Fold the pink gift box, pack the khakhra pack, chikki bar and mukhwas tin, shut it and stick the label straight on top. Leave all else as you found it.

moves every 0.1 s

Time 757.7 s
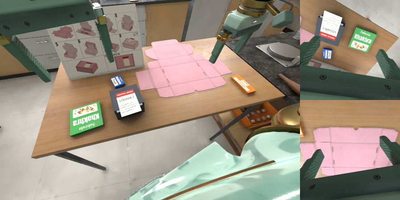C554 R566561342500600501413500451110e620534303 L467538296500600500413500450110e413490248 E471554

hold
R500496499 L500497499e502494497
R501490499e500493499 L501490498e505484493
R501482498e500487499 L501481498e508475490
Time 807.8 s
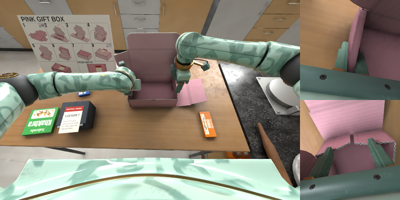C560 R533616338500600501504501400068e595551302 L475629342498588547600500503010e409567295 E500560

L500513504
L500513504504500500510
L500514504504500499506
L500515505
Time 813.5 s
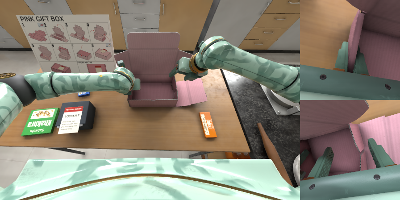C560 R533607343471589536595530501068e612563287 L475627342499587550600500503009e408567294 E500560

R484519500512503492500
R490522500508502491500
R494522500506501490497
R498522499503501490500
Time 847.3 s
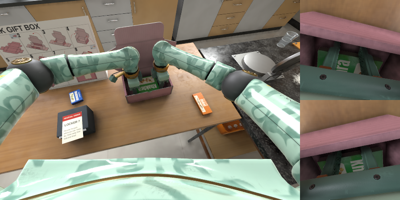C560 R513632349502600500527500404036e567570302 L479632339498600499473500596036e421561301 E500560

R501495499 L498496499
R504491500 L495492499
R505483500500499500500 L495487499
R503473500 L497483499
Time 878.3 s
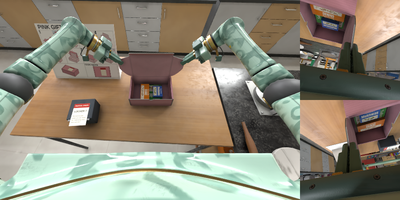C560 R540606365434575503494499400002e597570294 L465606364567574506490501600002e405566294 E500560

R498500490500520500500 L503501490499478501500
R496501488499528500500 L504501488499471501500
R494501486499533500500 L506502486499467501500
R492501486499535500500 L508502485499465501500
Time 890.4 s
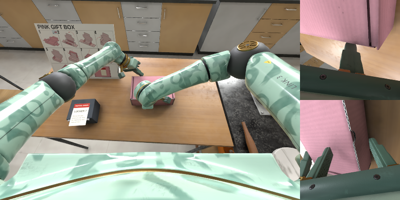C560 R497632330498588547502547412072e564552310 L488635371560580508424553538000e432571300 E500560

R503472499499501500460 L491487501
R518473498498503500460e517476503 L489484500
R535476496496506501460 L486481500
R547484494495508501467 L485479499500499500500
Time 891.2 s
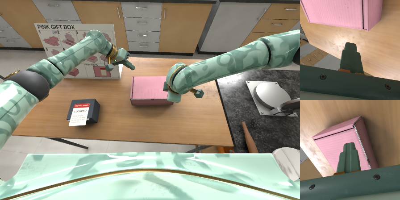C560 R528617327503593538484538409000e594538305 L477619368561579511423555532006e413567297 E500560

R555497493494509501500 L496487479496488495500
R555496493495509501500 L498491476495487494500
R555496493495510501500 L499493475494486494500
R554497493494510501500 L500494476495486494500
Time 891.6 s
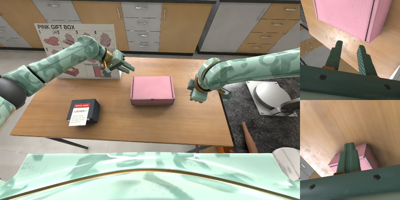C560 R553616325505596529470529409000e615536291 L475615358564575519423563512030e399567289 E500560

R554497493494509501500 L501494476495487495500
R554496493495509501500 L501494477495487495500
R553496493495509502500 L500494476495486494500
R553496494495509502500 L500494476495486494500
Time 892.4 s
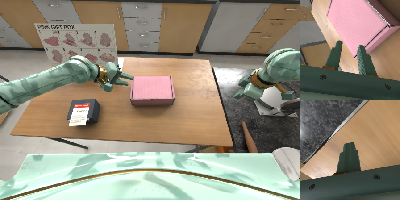C560 R599613320506599513446514417000e637535257 L476610339564568535437573474030e384567274 E500560

R530498497497505500500 L500496487497492497500
R516499498 L500498493499496498500
hold
hold
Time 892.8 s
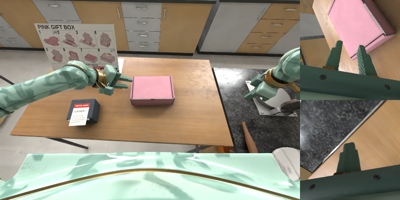C560 R610612319506599509441510420000e638536253 L476609334563567539443574465030e382568271 E500560

hold
hold
hold
R499500501
hold
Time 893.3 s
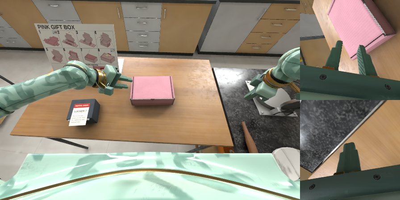C560 R610613319506599509441510420000e638536253 L476609334563567539443574465030e382567271 E500560

hold
hold
B500500503
B499501512
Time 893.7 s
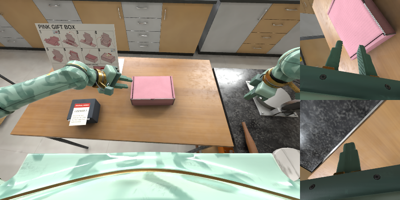C560 R609613319506599509441510420000e638536253 L476609334563567539443574465030e382568272 E500560

B497502524
B495503536
B494503547
B493504556
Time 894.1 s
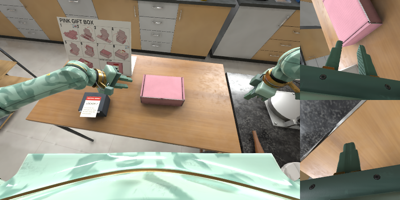C560 R609613319506599509441511420000e639536251 L476609334563567539443574465030e384567274 E500560

B492504564
B491504570
B491505574
B491505574
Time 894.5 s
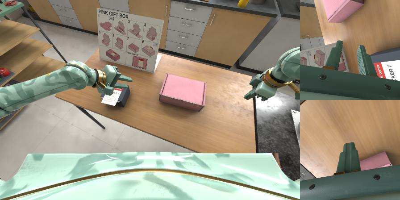C560 R609613320506599509441510420000e639536250 L476609334563567539443574465030e384567275 E500560

B491505574
B491505571
B492504565
B493504558
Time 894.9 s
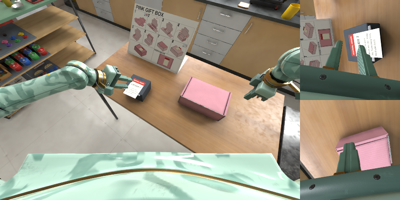C560 R610613320506599509441511420000e639536251 L476609334564567539443574465030e384567274 E500560

B494503548
B495503538
B497502526
B498501514
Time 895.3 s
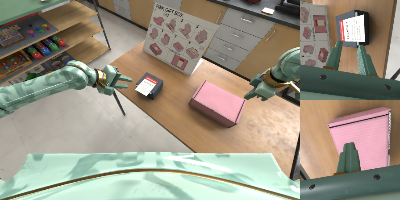C560 R610612320506599509441511420000e639536253 L476609334564567539443574465030e383568272 E500560

hold
hold
hold
hold
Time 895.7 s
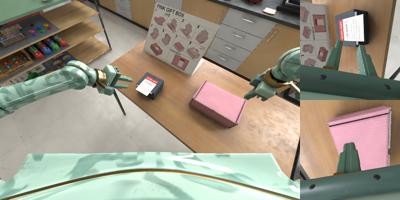C560 R609613319506599509441511420000e638536253 L476609334563567539443574465030e382568271 E500560

hold
R499499498 L499522497502500497500
R498499497 L498541495503500494500
R498498498 L497530496502500495500
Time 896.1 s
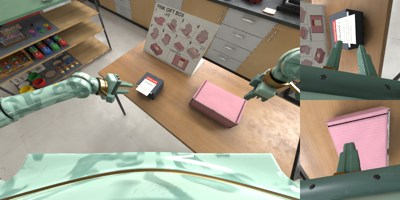C560 R609612319506599509441511420000e638536253 L475620333567563540447578467030e383572268 E500560

L498510498501499498500
R500500500
hold
L500500500501500499500
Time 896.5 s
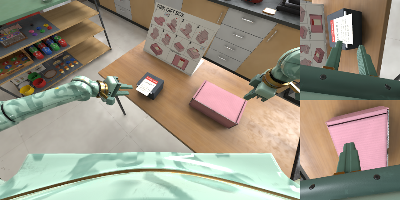C560 R609612319506599509441511420000e638536253 L475620333567562541448579467030e382573266 E500560

L501503501503501495500
L502506502505501491500
L503508502507500488500
L505508500507501487500e500495505
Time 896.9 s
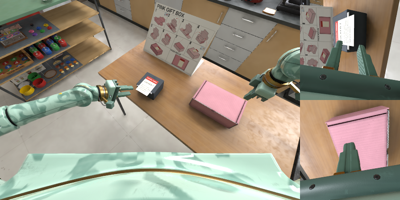C560 R609612319506599509441511420000e638536253 L477623333576547545460588475030e383575264 E500560

L502509504507498489500e500482521
L500510508508497489500e506480528
L507511508510500485500e516496526
L516511506510502482500e524514519
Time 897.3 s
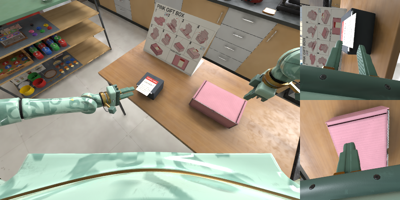C560 R609612319506599509441511420000e638536253 L479628337583524551479597488030e386569275 E500560

L517509507507501487500
L516505507503500493500
L511502505
L507500503501500500470
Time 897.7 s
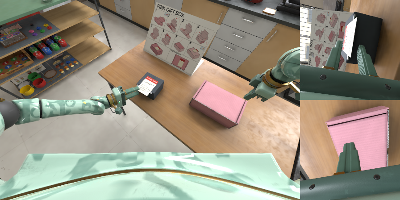C560 R609612319506599509441511420000e638536253 L485630340585514551488599492030e394575279 E500560

L504500503
hold
hold
hold
hold
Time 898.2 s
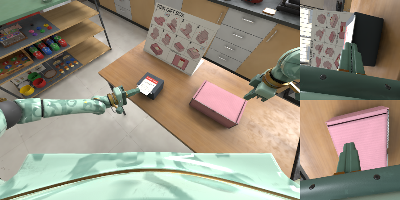C560 R609612319506599509441511420000e638536253 L486630340585514551488599493000e395576280 E500560

L500499500499499501500
R498500501 L497495498497499505500
R495499501 L493492496495499509500e485484498
R494499501500499500500 L489491494493500511500e482483495
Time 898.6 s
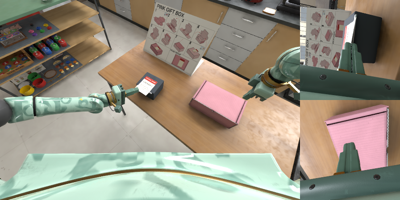C560 R607612319506599509441510420000e638536254 L484628339583524551479597487000e391572279 E500560

R494499502500498500500 L491490493493500511500e483490488
R495500502 L494490493494500511500e486508476
R495500502500499500500 L494489492494501511500e489520467
R495499502500499500500 L490489492494501511500e493518471
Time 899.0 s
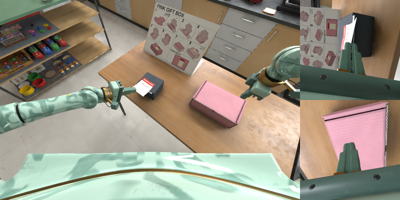C560 R605612320506599508443510419000e637535256 L480624336577543547464590478000e385575269 E500560

R494499502500499500500 L488489494494500511500
R491500504500498500500 L493492498
R487500506500497500500 L502498503502500498500
R483499508500496500500 L508501505505500491500
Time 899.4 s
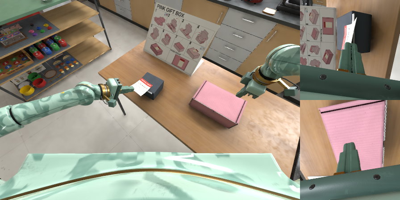C560 R601613322506599509445510417000e636535260 L479621335575548545459588475000e384576265 E500560

R481499508500496500500 L509502505506500489500
R481500508500496500500 L508502506506499490500e504480526
R475500511500495500500 L509499509508499488500e508476534
R465500517500492500500 L513491511511500482500e515490527
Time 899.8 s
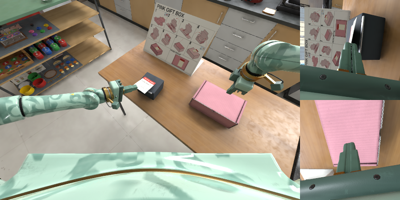C560 R590612327505599509452510413000e633535268 L483621339582526551478597487000e386570275 E500560

R459500519500491500500 L511486499509498485500e507510501
R460499517500492500500 L505482479504493493500e492522471
R464498514501492500500 L501481469501489498500e487526456
R469498512501493501500 L506486472501489499500e496524464
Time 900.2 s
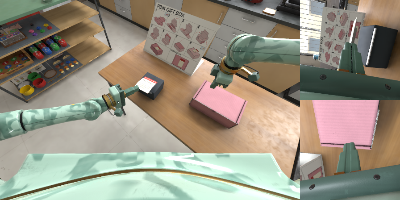C560 R573612335504599510464511407000e624534283 L486614331578514561489599491000e386577267 E500560

R473500513500494501500 L512493478501489500500e504518482
R473501514500494500500 L515496482500488500500
R468500515500493500500 L524501493500488500500
R460499517501492500500 L537505509500488500500
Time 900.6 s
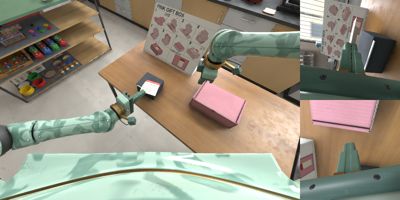C560 R559612341503599510474510404000e614535293 L496614327566513574492599490000e391585264 E500560

R456499520501491500500 L544508520500488501500
R456500521500490500500 L544508525500489501500
R462499517500492501500 L536506522500492500500
R472499512501494501500 L527504516500494500500
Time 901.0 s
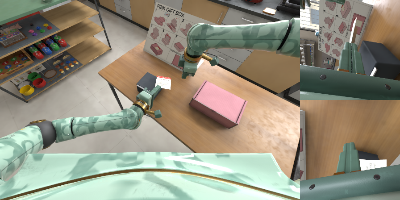C560 R540612348502600510486510401000e598536303 L513617336554514583493599488000e413596271 E500560

R484499506501496500500 L516501509500496500500
R494499502 L506500503
hold
hold
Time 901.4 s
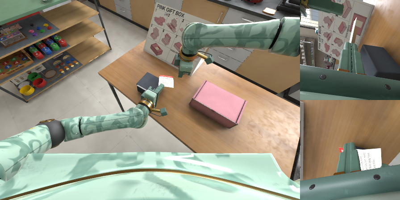C560 R538612350502599510489511401000e595537305 L516618338552514584493599488000e419598272 E500560

hold
hold
R501500500
hold
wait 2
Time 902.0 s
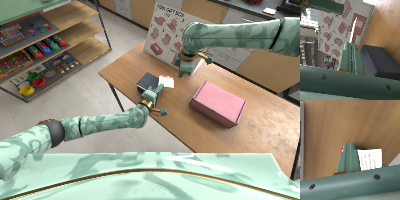C560 R538612350501599511489511401000e595537305 L516618338552514584493599488000e418598272 E500560

B500500495
B499499484
R501499499 B499497470
B498496456
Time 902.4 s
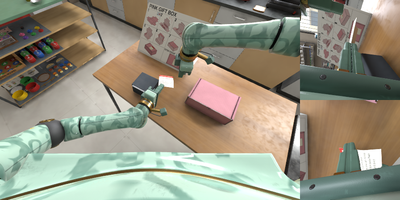C560 R538612350502599511489511401000e594537307 L516618338552514584493599488000e418598271 E500560

B497495445
B497495437
B497495431
B497494428
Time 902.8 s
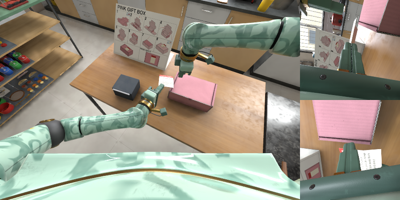C560 R538612350501599511489511401000e592537308 L516618338552514584493599488000e417598270 E500560

B497494429
B497495434
B497495440
B498496449
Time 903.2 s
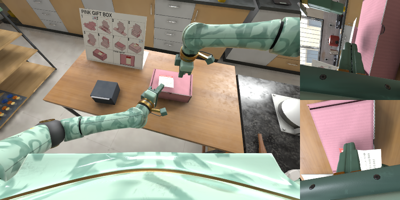C560 R538612350501599511489511401000e593537307 L516617338552514584493599488000e417598271 E500560

B498497461
B499498475
B500499490
hold
